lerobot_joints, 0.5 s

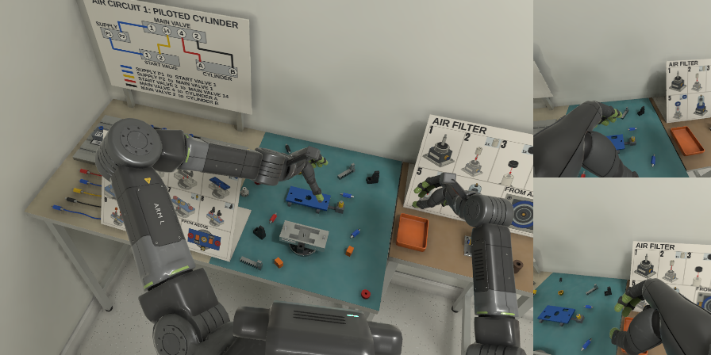R joints 65 0 -39 55 52 -62 32, 643 81 258, -13 58 -81, 98 21 0, 24, tips 15 27 124, 24 66 125, 6 67 125, -10 40 66, -21 40 59. L joints -41 124 21 111 48 -24 125, 532 303 270, 29 -51 -81, -86 -50 0, 96, tips 15 12 123, 21 -106 124, 4 -106 125, -13 -107 122, -28 -104 102. Torso joints 380. Base. Camera -126 -33 1159, 50 39 -77, 61 -79 0
{"right_j1.pos": 65.5, "right_j2.pos": 0.4, "right_j3.pos": -38.5, "right_j4.pos": 55.2, "right_j5.pos": 52.3, "right_j6.pos": -62.5, "right_j7.pos": 32.1, "right_grip.pos": 25, "right_thumb_x.pos": 15.1, "right_thumb_y.pos": 27.2, "right_thumb_z.pos": 124.3, "right_index_x.pos": 23.9, "right_index_y.pos": 66.3, "right_index_z.pos": 125.5, "right_middle_x.pos": 6.0, "right_middle_y.pos": 66.7, "right_middle_z.pos": 125.4, "right_ring_x.pos": -9.9, "right_ring_y.pos": 40.2, "right_ring_z.pos": 65.7, "right_little_x.pos": -21.5, "right_little_y.pos": 39.5, "right_little_z.pos": 59.1, "left_j1.pos": -41.1, "left_j2.pos": 123.8, "left_j3.pos": 21.4, "left_j4.pos": 111.1, "left_j5.pos": 48.3, "left_j6.pos": -23.8, "left_j7.pos": 124.8, "left_grip.pos": 100, "left_thumb_x.pos": 15.0, "left_thumb_y.pos": 12.0, "left_thumb_z.pos": 123.1, "left_index_x.pos": 21.1, "left_index_y.pos": -105.7, "left_index_z.pos": 124.2, "left_middle_x.pos": 4.0, "left_middle_y.pos": -106.2, "left_middle_z.pos": 125.3, "left_ring_x.pos": -12.5, "left_ring_y.pos": -106.9, "left_ring_z.pos": 121.5, "left_little_x.pos": -28.1, "left_little_y.pos": -104.4, "left_little_z.pos": 102.2, "t1.pos": 380.1, "forward.pos": 0.0, "left.pos": 0.0, "turn_left.pos": 0.0}

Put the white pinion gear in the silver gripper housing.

{"right_j1.pos": 65.8, "right_j2.pos": -0.1, "right_j3.pos": -38.7, "right_j4.pos": 54.1, "right_j5.pos": 52.2, "right_j6.pos": -62.2, "right_j7.pos": 31.8, "right_grip.pos": 25, "right_thumb_x.pos": 15.1, "right_thumb_y.pos": 26.6, "right_thumb_z.pos": 124.4, "right_index_x.pos": 23.8, "right_index_y.pos": 66.2, "right_index_z.pos": 125.3, "right_middle_x.pos": 6.0, "right_middle_y.pos": 66.5, "right_middle_z.pos": 125.4, "right_ring_x.pos": -10.0, "right_ring_y.pos": 40.3, "right_ring_z.pos": 66.3, "right_little_x.pos": -21.3, "right_little_y.pos": 39.6, "right_little_z.pos": 59.1, "left_j1.pos": -41.4, "left_j2.pos": 123.8, "left_j3.pos": 21.1, "left_j4.pos": 110.4, "left_j5.pos": 48.5, "left_j6.pos": -23.1, "left_j7.pos": 124.4, "left_grip.pos": 100, "left_thumb_x.pos": 15.0, "left_thumb_y.pos": 11.9, "left_thumb_z.pos": 123.1, "left_index_x.pos": 21.1, "left_index_y.pos": -105.6, "left_index_z.pos": 124.2, "left_middle_x.pos": 4.0, "left_middle_y.pos": -106.2, "left_middle_z.pos": 125.3, "left_ring_x.pos": -12.6, "left_ring_y.pos": -106.9, "left_ring_z.pos": 121.5, "left_little_x.pos": -28.2, "left_little_y.pos": -104.3, "left_little_z.pos": 102.2, "t1.pos": 380.1, "forward.pos": 30.2, "left.pos": 43.5, "turn_left.pos": 3.5}
